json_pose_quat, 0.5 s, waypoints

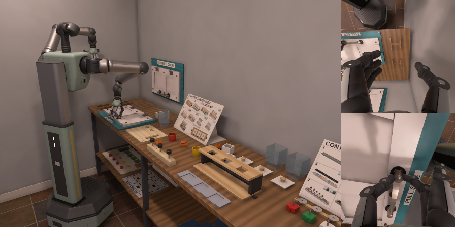R 321 -237 881, 0 1 -100, -95 30 1, 13, tips 0 -16 144, 23 86 142, 0 15 145, -23 84 143. L 578 191 1272, -1 0 -100, 63 77 -1, 76, tips 0 48 145, 23 -46 147, 0 -46 146, -23 -46 147. Base. Camera -1442 -1523 1619, 86 39 -32, 41 -91 0
{"right": {"position": [0.321, -0.237, 0.881], "rotation": [0.001, -0.590, 0.807, 0.005], "gripper": 0.013, "thumb": [0.000, -0.016, 0.144], "index": [0.023, 0.086, 0.142], "middle": [0.000, 0.015, 0.145], "ring": [-0.023, 0.084, 0.143]}, "left": {"position": [0.578, 0.191, 1.272], "rotation": [0.006, -0.336, -0.942, 0.003], "gripper": 0.076, "thumb": [0.000, 0.048, 0.145], "index": [0.023, -0.046, 0.147], "middle": [0.000, -0.046, 0.146], "ring": [-0.023, -0.046, 0.147]}, "base": [0.000, 0.000, 0.000]}

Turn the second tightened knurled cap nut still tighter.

{"right": {"position": [0.321, -0.236, 0.882], "rotation": [0.001, -0.481, 0.877, 0.004], "gripper": 0.000, "thumb": [0.000, 0.018, 0.122], "index": [0.023, 0.089, 0.140], "middle": [0.000, -0.032, 0.109], "ring": [-0.023, 0.082, 0.144]}, "left": {"thumb": [0.000, 0.048, 0.144]}, "base": [0.000, 0.000, 0.001]}
